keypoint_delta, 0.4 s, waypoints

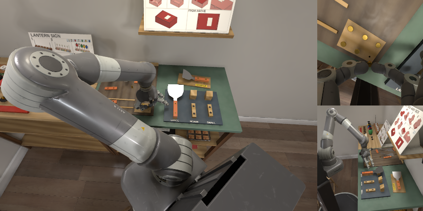R -62 715 476, 0 100 0, 91 -1 41, 4, tips 0 -16 158, 30 111 168, 0 12 160, -30 111 167. Base. Head -40 56. Camera 770, 0 83 56, 100 0 0

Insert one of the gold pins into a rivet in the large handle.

R555456488502500504496500492t500502499i500501500m500498499r500500500 B500500500
